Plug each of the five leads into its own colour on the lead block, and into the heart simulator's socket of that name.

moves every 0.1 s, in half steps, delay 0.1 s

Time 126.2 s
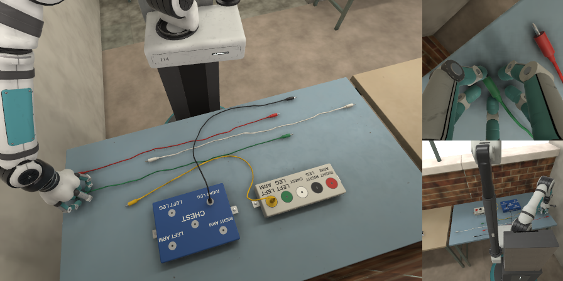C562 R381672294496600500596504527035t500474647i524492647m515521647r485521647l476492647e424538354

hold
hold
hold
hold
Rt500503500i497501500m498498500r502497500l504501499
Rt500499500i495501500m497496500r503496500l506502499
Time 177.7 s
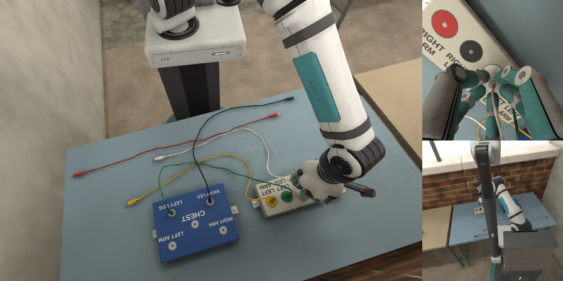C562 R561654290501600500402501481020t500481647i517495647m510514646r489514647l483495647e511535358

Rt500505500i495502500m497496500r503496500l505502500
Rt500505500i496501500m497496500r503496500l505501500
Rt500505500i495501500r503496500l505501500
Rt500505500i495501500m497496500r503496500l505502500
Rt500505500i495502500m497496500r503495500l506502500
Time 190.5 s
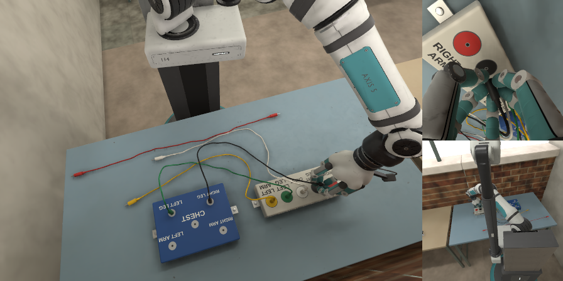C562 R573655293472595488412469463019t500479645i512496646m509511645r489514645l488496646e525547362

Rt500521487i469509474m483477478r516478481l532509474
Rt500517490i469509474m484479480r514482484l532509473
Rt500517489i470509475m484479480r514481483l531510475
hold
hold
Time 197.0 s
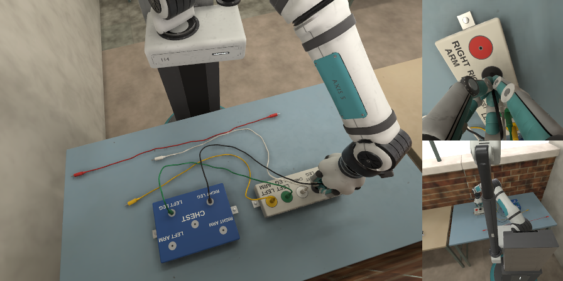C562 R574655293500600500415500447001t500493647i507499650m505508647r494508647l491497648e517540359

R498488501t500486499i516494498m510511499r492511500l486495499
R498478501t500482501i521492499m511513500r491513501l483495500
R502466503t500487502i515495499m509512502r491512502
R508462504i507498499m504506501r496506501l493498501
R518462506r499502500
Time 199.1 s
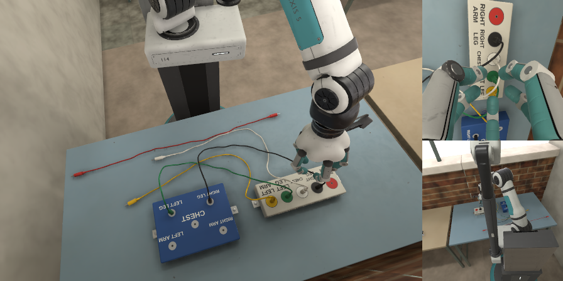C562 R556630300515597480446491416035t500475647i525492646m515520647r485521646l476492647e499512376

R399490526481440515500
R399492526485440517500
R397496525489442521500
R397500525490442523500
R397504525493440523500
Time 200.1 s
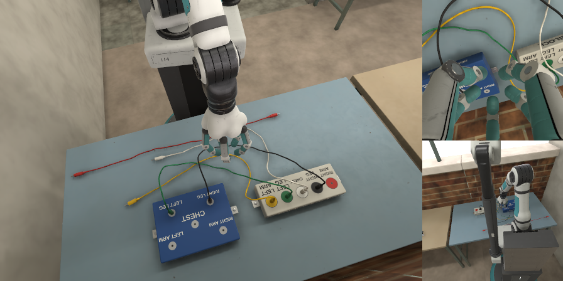C562 R504629312509597476551475418035t500475647i525492646m515520647r485521646l476492647e475498396

R399524524503440523500
R399528524505440522500
R399534524509440521500
R399540524510440520500
R399548524509440518500
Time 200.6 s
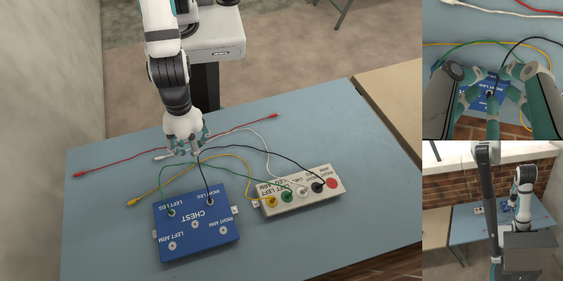C562 R474637319501599483593493464035t500475647i525492646m515520647r485521646l476492647e469498396

R399558524511440517500
R402574521513442513500
R410586518515446509500
R430592515513458507500
R453592509511472504500
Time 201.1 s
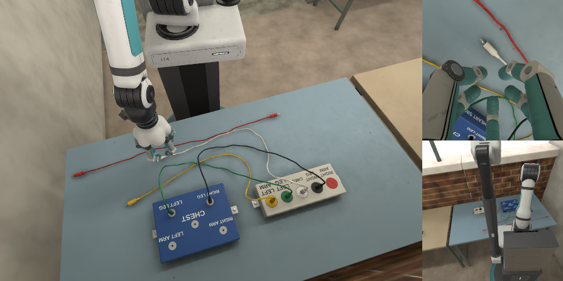C562 R451652325498600492599503511035t500475647i525492646m515520647r485521646l476492647e461503381

R475576504508484501500
R488554501506494501500
R497528502
R500510500501500502500
hold
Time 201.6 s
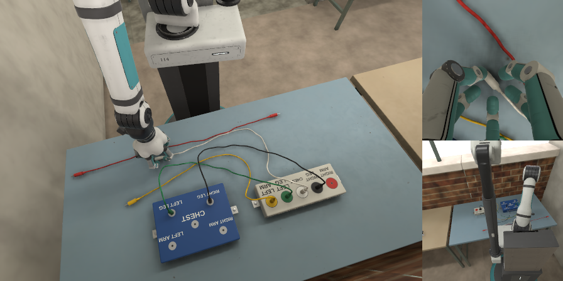C562 R444669326497600499597503526035t500475647i525492646m515520647r485521646l476492647e455513365

R500502500
hold
hold
R500508500
R500514500498498501500
R500514500
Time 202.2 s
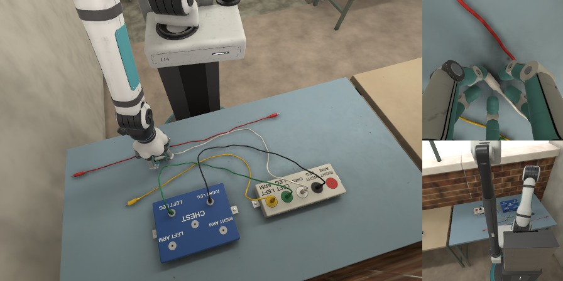C562 R444670326496600499597504526035t500475647i525492646m515520647r485521646l476492647e455513365

R498512501
R498510501
R500510503
R501508502
Rm500501501
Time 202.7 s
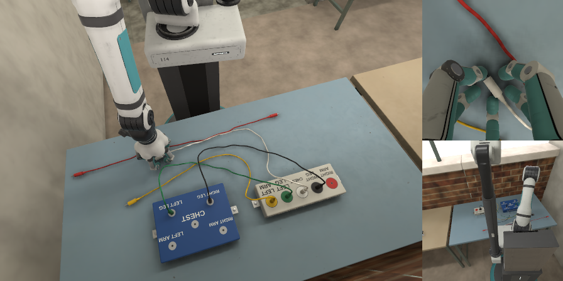C562 R444672326496600499596504527035t500474647i525492646m515520646r485521646l476492647e455515363

Rr500500501
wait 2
Rt500499499m499502501r500501501
Rm499503501
hold
R498506501500500500500m499502501r501500501l501501500
Rt500503501i496501501m497498501r503497501l504502500
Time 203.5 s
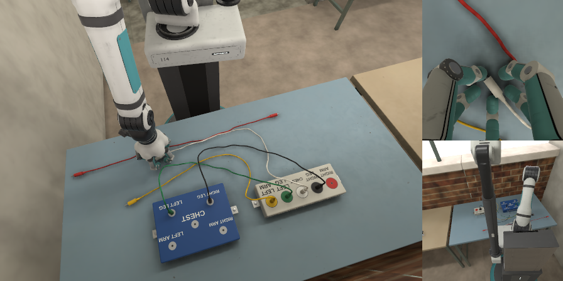C562 R445672326496600499596504527034t500474646i525492646m515519646r485520646l476492647e455515363

Ri496501500m497497500r503496500l505502500
Rt500504501i495501500m497496500r503496500l505502500
Rt500505500i494502500m497496500r503495500l505502500
Rt500500499m500499500r503496500l505502500
Rt500498500i495502500m501501500r501500500l506501500
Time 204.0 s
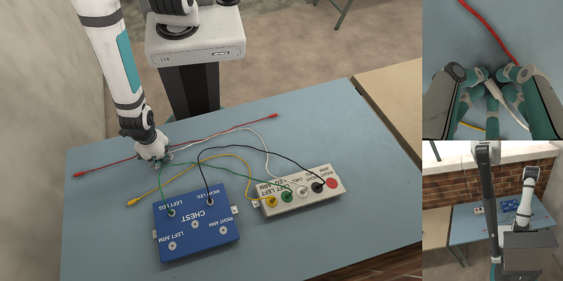C562 R444672326497600499596504527026t500478647i520494647m512517647r488516647l481494647e455515363

Ri494502500r500501500l506501500
Rt500499500i494502500l506502500
Ri494502499l506502499
Rt500501500i498500499m499500500r501499500l502501499
Ri498500498m498499499r501498499l503500498
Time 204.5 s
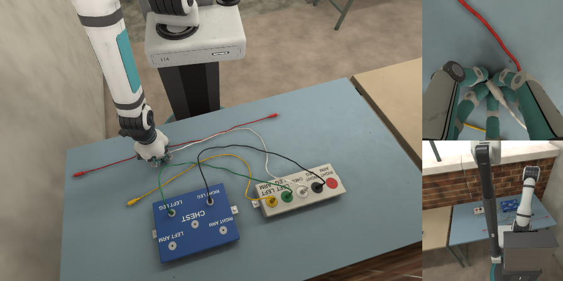C562 R444672326496600498596504527027t500476646i513496648m513517647r489516647l488497648e455515363

hold
hold
Rm499499500
R500498503
R500486503
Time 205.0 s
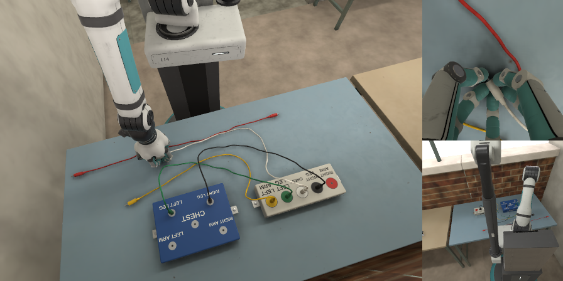C562 R444672326496600498596504527025t500477647i514496647m512517646r489515646l488496647e455515363

R500484500
hold
hold
R498494501
R498486501t500506497i490503495m495493496r506493496l510503494
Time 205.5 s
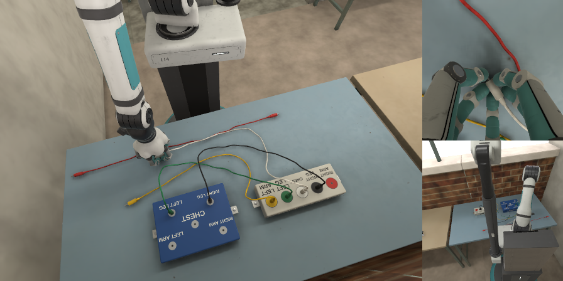C562 R444669326496600499596504527025t500477647i514496647m512516646r489515646l488496647e455513365

R500478500497500500500t500515492i479506486m488484488r512483488l521507486
R502468499496500501500t500521487i469509476m482476479r518475478l531510475
R505444493493498501500t500519488i467509473m482477479r518477478l532510473
R510420487492496499500m483479481
R517406476490492497500m484481483r517480480l532509473
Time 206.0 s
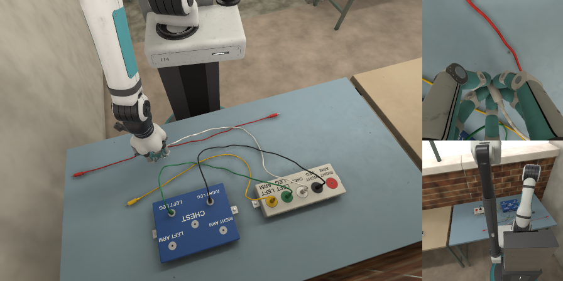C562 R445661325496600495596505527013t500483644i512498645m509511643r492509643l490497646e457508373

R523404464489488499500l531509473
R532412450486484498500i468508474
R539422436484482500500
R545436424486480498500
R550450418488476497500
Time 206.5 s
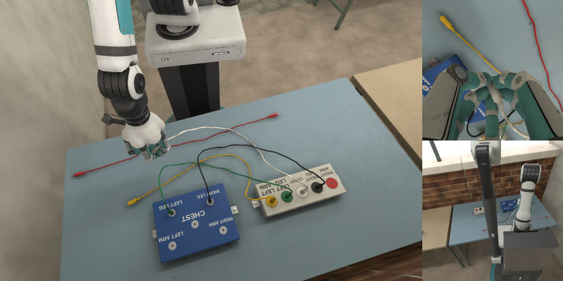C562 R452636314498599483592508537012t500483644i512498645m509511643r492509643l490497645e463499391

R553468412492474496500
R555484408495474497500
R555504405501474494500i467507473r517480481l532508473
R554520407508474491500
R550538415518476491500
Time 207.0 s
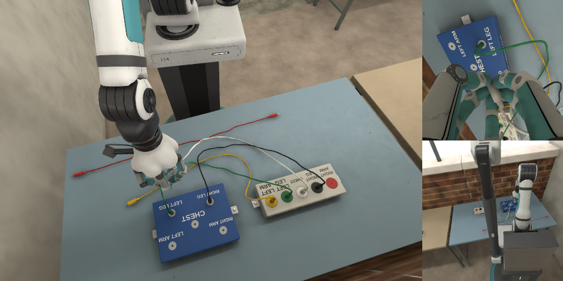C562 R467628289506597478582508557012t500483644i512498645m509511643r492509643l490497645e466503381

R543550425525478490500
R533560441531482488500
R524564453531486488500i467506473m484482484r517481481
R515566468530490489500
R510562480525492490500
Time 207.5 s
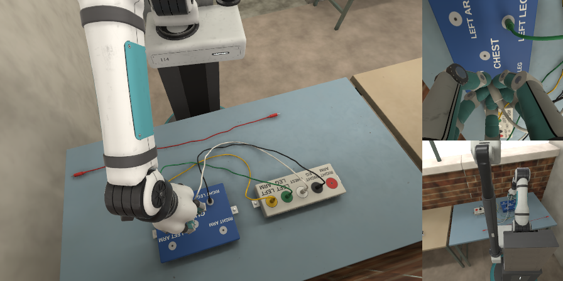C562 R478642271517598505569485571012t500483644i512498645m509511643r492509643l490497646e467523353

R503550490519496492500
R500536497515498496500t500518488l533507472
R500518500
hold
R500500503
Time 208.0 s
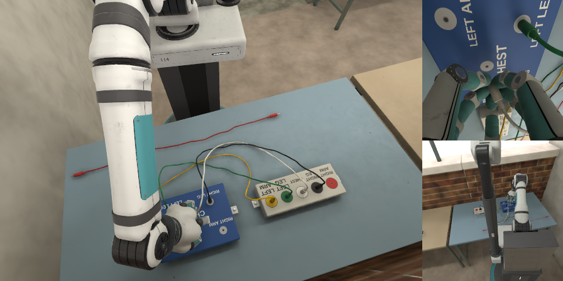C562 R480653269521595523565469569012t500483644i512498645m509511643r492509643l490497645e467539341

hold
Rt500516490i469504476m486485487r516484484l530506475
Rt500510494i476501484m491492494r511490491l524504483
Rt500506497i481499489m495497498r508495496l518502488
Rt500503498i485498492m497500500r505499498l514501491
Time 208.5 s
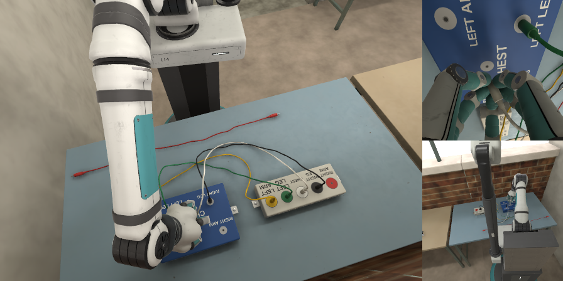C562 R480653269521595522565469569013t500483644i512497646m509511643r492509643l490497646e467539341

Rt500501499i488498494m498502500r503501499l512500493
Rt500501500i491499496m498502500r502502500l509500495
Rt500499501i492499497m499502501r501502501l507500497
Rt500501500i490500496m498499499r502499500l509500496
Rt500509495i480504487m492489492r508489492l519503488
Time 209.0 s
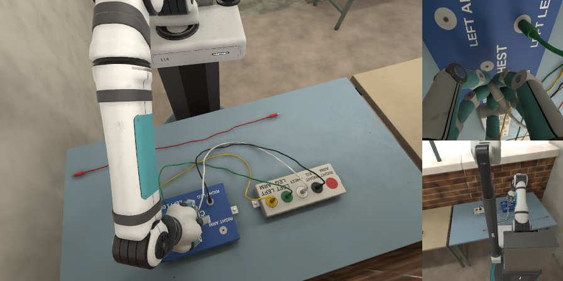C562 R480653269521595522565469569018t500481645i513496646m510514645r492512645l490497646e467539341

Rt500517489i470508477m485479483r514480483l529507477
Rt500520487i466509471m484478480r516478479l533508472
Rm486481483r515480482l533508471
Rt500516490m486482485r514481483
Rm487483486r513482484l532508473
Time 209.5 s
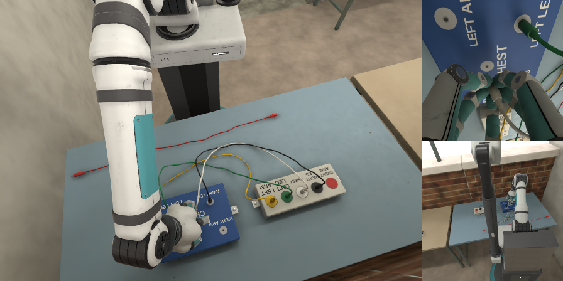C562 R480653269521595522565469569009t500485643i512497646m508510642r494508642l490497645e467539341

R498502501500502500500
R498502501502512496500i466508471
R497504500504522492500
R496504501505528491500
R497506500507532489500l533507472
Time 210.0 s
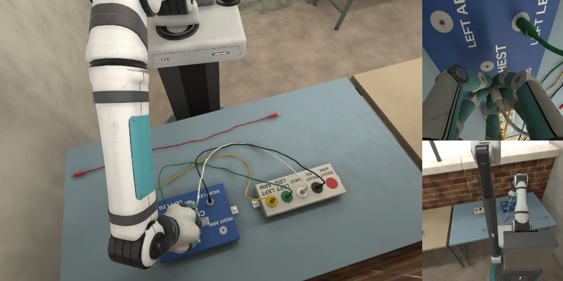C562 R480653269524594522568467565009t500485643i512497646m508510642r494508642l490497645e465540341

R497506500507534489500
R497506500510534490500
R496504501511532489500
R496506501511532489500i468510474m485480482r515479481l531510474
R498506501511530489500
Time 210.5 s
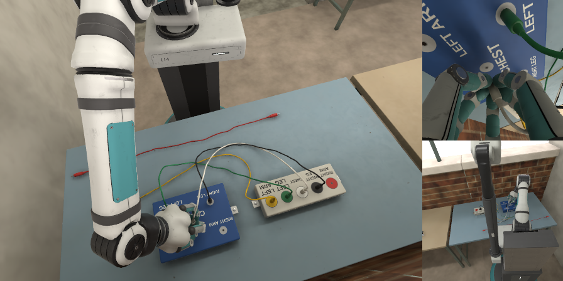C562 R479655268541589519582455537009t500485643i512497646m508510642r494508642l490497645e461541340

R498506501510526490500
R498510501506516495500
R498514501503506498500
R498516501
R500516503
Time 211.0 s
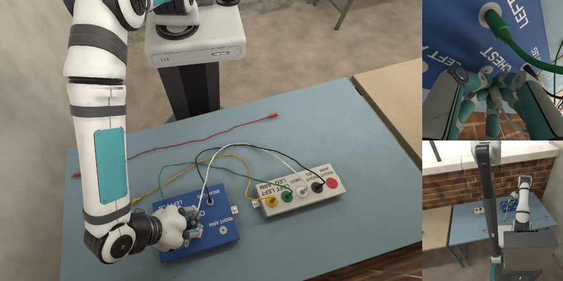C562 R479657268550585517583448517009t500485643i512497646m508509642r494508642l490497645e458544339

R500514503
R498512501
R498510501
hold
hold
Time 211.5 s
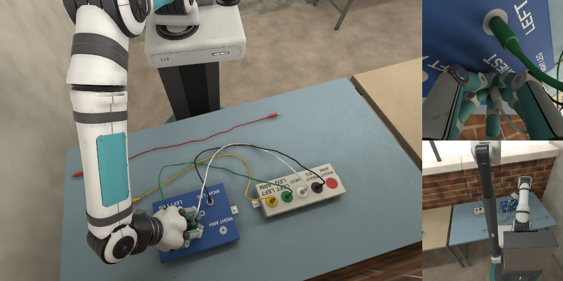C562 R479660268550585517583447517009t500485643i512498646m508510642r494508642l490497645e457546338

Rt500516490i468509474
Rt500511494i476506483m489486489r510486488l522507483
Rt500501500i494500495m498498499r501499498l504501495
Rt500493503i508496500m505507503r493508503l490496500
Rt500492503i510495501m506509504r493510504l488496501
R501504502t500491504i510495502m506509504r492510504l488495502
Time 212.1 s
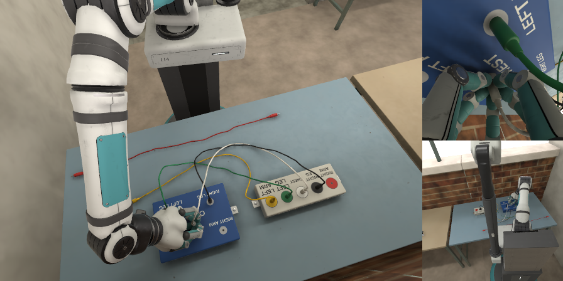C562 R479660268550585517583447517013t500484644i514497645m508511643r492511643l488497644e457546338

R500502503498500504500t500490504i505498501m503505502r497505502l494498502
R501494504493500521500t500490505m501501501r499501501
R502486506489500537500t500489505i499500500l501500500
R505482506485500545500t500490505
R504480505483500546500t500499501m499498500r501498500l502501500
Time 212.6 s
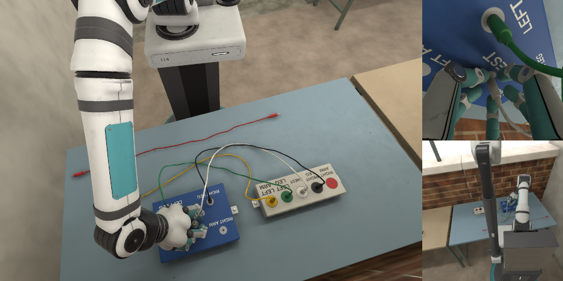C562 R479658268538592513590460519031t500476647i522493646m514519647r486519647l478493647e461539341

R504476505484500548500t500506498i497501499m497497499r503497499l503501499
R504478505485500545500t500515493i487504494m491489493r508489493l512504494
R504488502489500529500t500507499i497501500m498498500r502498500l502501500
Rt500504500i498501501m499498501r501498501l502501501
Rt500501502i501500503l499500503
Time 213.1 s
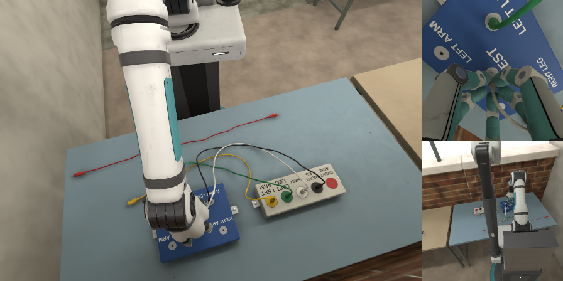C562 R479653269501600500598499522014t500483645i514495644m508512644r491512644l485495644e472528348

R498500501t500504500i498501501m498497501r502498501l502501501
Rt500505500i496501500r503497500l504501500
Rt500505500i495502500m497496500r503496500l505501500
Rt500505500i495502500m497496500r503496500l505501500
Rt500505500i495502500r500499500l505501500
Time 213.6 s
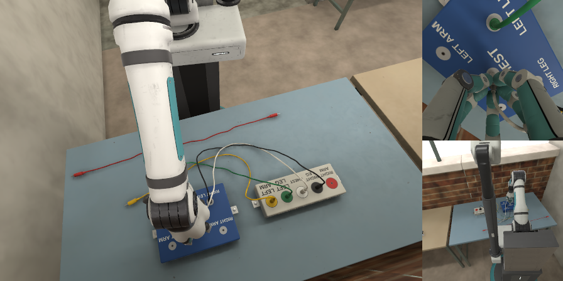C562 R479653268500600500598500522011t500487646i514495647m508511647r492512647l486496646e472528348

Rt500505500i494502500m500500499l505502500
Rt500501499i492502501l506502499
Ri491502500r500500499l502500499
Rt500508496i485504494m494491495r506492495l511503494
Rt500509496i488504490m494491495l512503493
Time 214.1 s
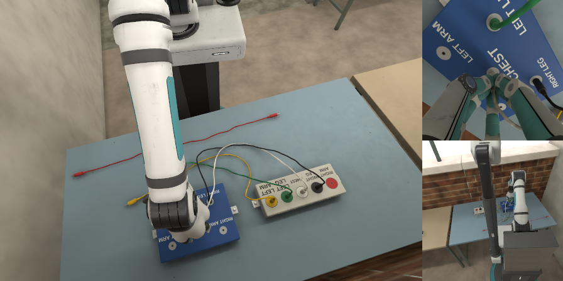C562 R479653268500600500598500522009t500490647i510497651m507511647r492511647l489497648e472528349

Rt500510496i487504489m494491495r507491494l513503493
R500508503t500509495i486504489m494491494r507490493l513503492
R500512503t500510495i484504490m493490494r508490493l514503492
R500518503t500508495i486503491m494491494r507491494l512503493
R500524503t500506497i488502493m496493496r505493496l509502495
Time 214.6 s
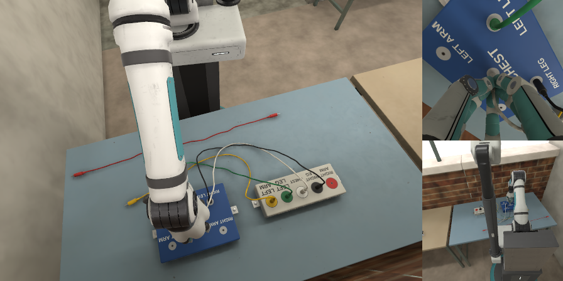C562 R479654268500600500598500522004t500493647i510498649m506509646r493510646l491498647e472528348

R500530503
R500534503
hold
hold
hold
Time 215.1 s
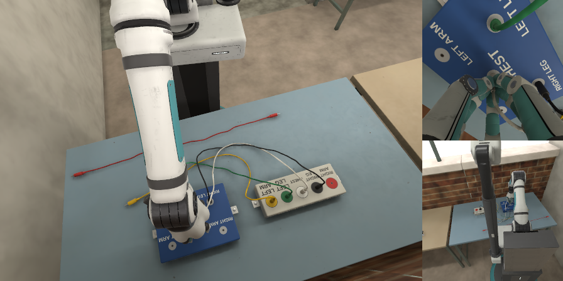C562 R479655268500600499598500522004t500492647i511498649m506508646r493509646l490497647e472529348

R500514503
R498502501i488503493m496494497r504494496
R498498501t500501498i494501495m499498498r501498498l503501497
R498496501t500490499i505497497m505506500r496506499l493498499
R500490500t500485499i513495498m508511500r492511500l486495499
R498482501t500484500i513495499m508511501r492511501l486495500
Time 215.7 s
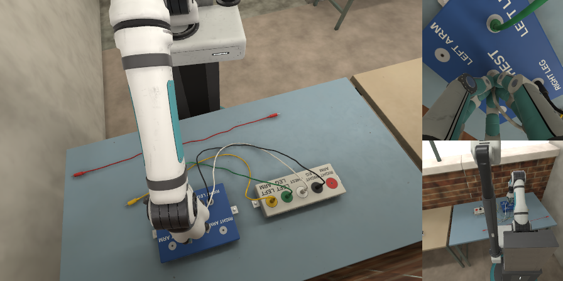C562 R479655268500600500598500522007t500490646i511497647m507510646r492510646l490497646e472529348

R495470504
R488460504r498503501
R480462503
R474472503
R482486504
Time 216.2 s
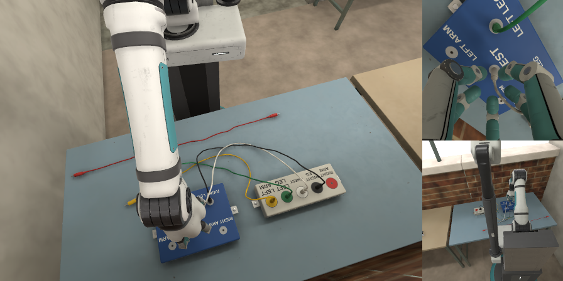C562 R476646268500600500598500522035t500474646i524492646m515521647r485521647l476492646e471525351

hold
R498500501
hold
R498498501
R497482502494500499500
R492460506490498500500
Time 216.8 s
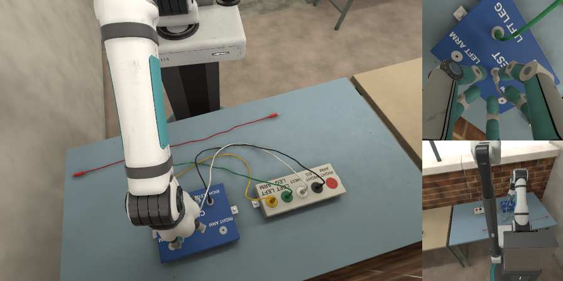C562 R474644269500600500598500522035t500474646i524492647m515521647r485521647l476492646e470524352

R474442515484496500500
R453436522481494502500
R430444530481492505500
R414462537485488507500
R404488543491486507500
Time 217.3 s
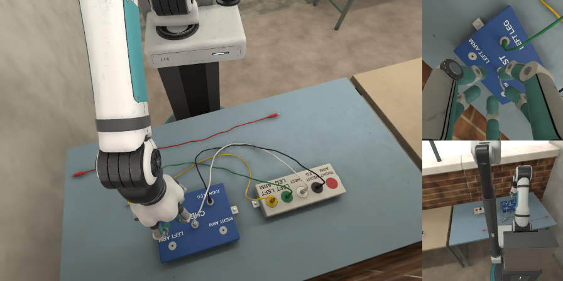C562 R465630272499599486596505526035t500474646i524492647m515521647r485521647l476492646e466512366

R401510542496488508500
R406534539503488508500
R413552535508488507500
R424570529509490505500
R436584525512492503500
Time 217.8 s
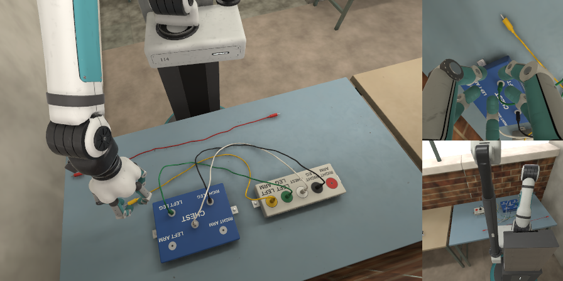C562 R440634282495599483592511538035t500474646i524492647m515521647r485521647l476492646e458509371

R449594520513494500500
R463598514513496500500
R476594511510498500500
R487584506509498498500
R492564503507498499500
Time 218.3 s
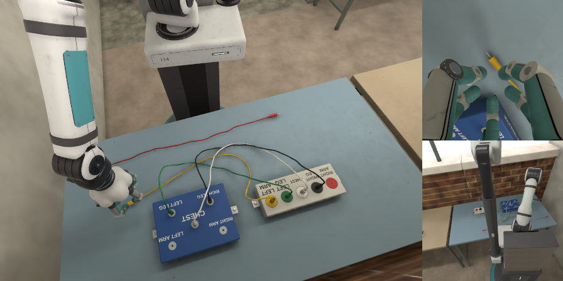C562 R427658287496600494590506543035t500474646i524492647m515521647r485521647l476492646e449521357

R498544501
R500522500500500500500
hold
hold
hold
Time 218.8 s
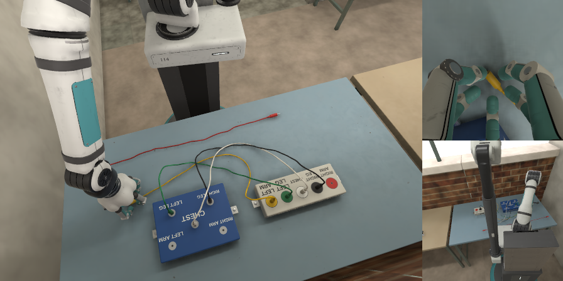C562 R426668288497600498590504544035t500474646i524492647m515521647r485521647l476492646e447528351

hold
R500510503
R501518502501498502500
R501518502
R501514502500500500500
R500510503
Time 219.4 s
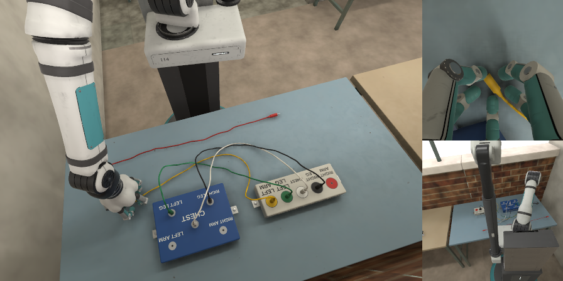C562 R426671288496600498589504545035t500474646i524492647m515521647r485521647l476492646e447530350

R498508501t500501501
hold
hold
hold
hold
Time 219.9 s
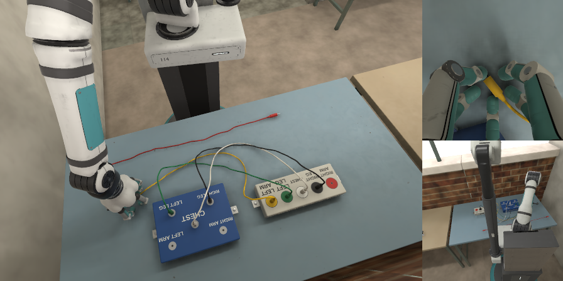C562 R426672288496600498589504545035t500475647i524492647m515521647r485521647l476492646e447530350

Rt500501500i498500500m499498500r501499500
Ri495501500m497496500r503496500l504501501
hold
Ri495502500m497496500r503496500l504502500
Ri495502500m497496500r503496500l506502500
Ri495502500m501500500r503496500l506502500
Ri495502500r503496500l505502500
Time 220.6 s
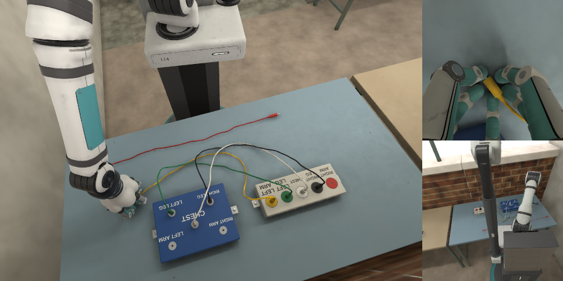C562 R426672288496600498589504545027t500475647i518494647m511517647r489515647l481494647e447530350

Ri495502500m501501500r502497500l506502500
Ri495502500r499500500l506502499
Ri499500499l506502499
Rl506502499
R501506502t500503499i497501498m499498499r502498499l502500498
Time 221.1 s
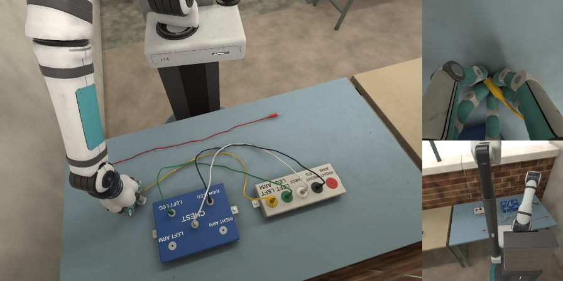C562 R426672288496600498589504545026t500475647i513496647m512518647r490514647l488496647e447530350

R501504502i496501499l502500498
R500494503t500502499
R500484503r501499500
R501486502
hold
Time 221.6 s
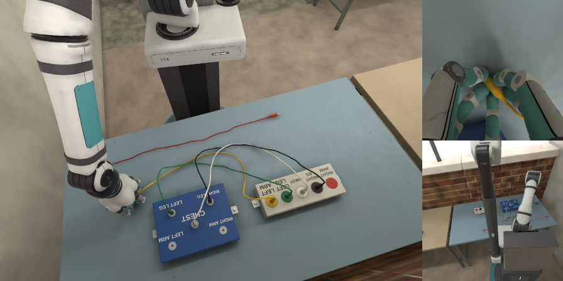C562 R426670288496600498589504545024t500477646i513496647m513517646r491513647l488496647e447529351

Rr501499499
R498500501
Rt500503499i494502497m497497499r503496498l505501498
R500494500t500510495i483505490m491488493r509488492l515505491
R501486502497500500500t500518490i473509480m484479484r516479483l526508481
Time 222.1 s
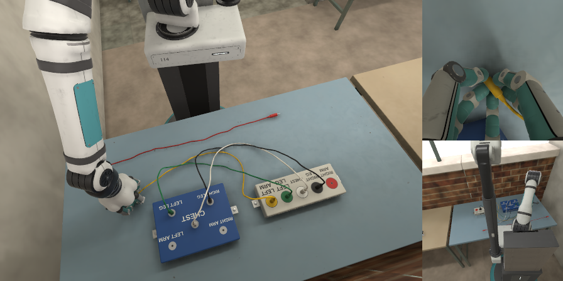C562 R426669288496600498589504545022t500478646i513496647m512516646r491512646l488497647e447529351

R503476500t500523486i466510472m481474477r519474475l532510473
R504468499496500501500m483478480l532509473
R513448490490500500500t500515491i466508472l533510472
R524428481488500497500i467508473m485481483r519477477l531509474
R538422467488502494500m484481483
